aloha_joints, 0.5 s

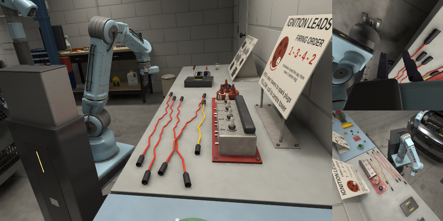R joints 70 13 71 113 -36 75 -64, 433 -58 99, -1 -1 -100, 77 -63 0, 30. Torso joints 301. Base. Camera -602 -761 409, 81 46 -37, 46 -88 -9
[1.218, 0.232, 1.243, 1.977, -0.624, 1.309, -1.117, 0.41, 0.301, 0.000, 0.000, 0.000]

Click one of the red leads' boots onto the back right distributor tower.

[1.176, 0.232, 1.125, 1.948, -0.595, 1.356, -0.856, 0.41, 0.301, 0.000, 0.000, 0.000]
